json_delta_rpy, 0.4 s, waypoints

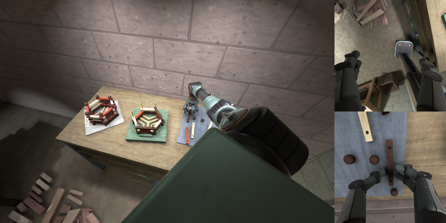R 432 -623 922, 0 0 -100, 87 49 0, 21, tips 0 -20 146, 12 19 147, -12 18 146. L 380 352 1441, 0 0 -100, 0 -100 0, 126, tips 0 75 145, 12 -74 147, -12 -74 147. Base. Head -45 50. Camera 108 -55 1683, 45 -45 -77, -71 -71 0

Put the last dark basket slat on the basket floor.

{"right": {"position": {"x": 1.1, "y": 0.3, "z": -22.8}, "rotation": {"roll": 0.1, "pitch": 0.1, "yaw": -0.9}, "thumb": {"thumb_x": 0.0, "thumb_y": 0.3, "thumb_z": 0.0}, "index": {"index_x": 0.0, "index_y": -0.6, "index_z": -0.1}, "middle": {"middle_x": 0.0, "middle_y": 0.2, "middle_z": 0.0}}, "left": {"position": {"x": -0.3, "y": 0.0, "z": 0.1}}, "base": {"forward": -0.1, "left": 0.0, "turn_left": 0.0}, "head": {"pan": 0.1, "tilt": -0.1}}
